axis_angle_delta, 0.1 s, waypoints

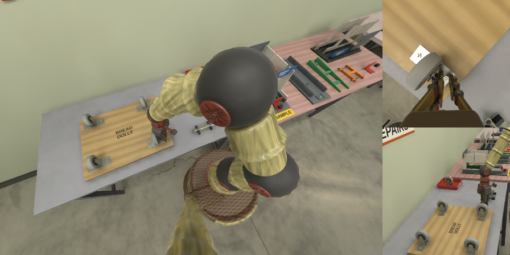R 354 254 50, 2 8 -100, 75 -66 -4, 12. Camera 33 178 796, 41 -13 -91, -29 -96 0

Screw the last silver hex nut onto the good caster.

position: 0.0 -0.1 0.1; rotation: 0.01 0.10 -1.00 55.9; gripper: 0.0
